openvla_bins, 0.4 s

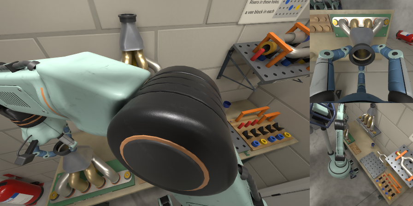R -313 150 393, -1 73 68, -96 -20 20, 50, tips 0 -32 146, 30 17 146, -28 17 146. Base. Head -14 45. Camera 1461, 0 -71 -70

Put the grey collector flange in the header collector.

128 137 135 130 127 129 64 128 128 128 128 128 128 128 128 128 128 128 128 128 128
